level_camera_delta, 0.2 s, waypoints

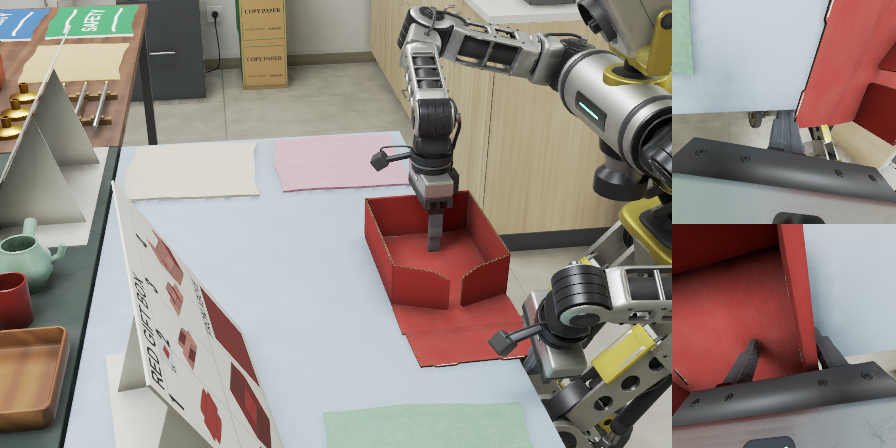R 152 725 1307, 0 100 0, -16 0 99, 69. L 267 746 969, -8 87 49, -13 -50 86, 0. Base. Camera 739, 0 48 88, 100 1 0

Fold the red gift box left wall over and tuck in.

R500509500502500500501 L499496506500500500500 B500500500
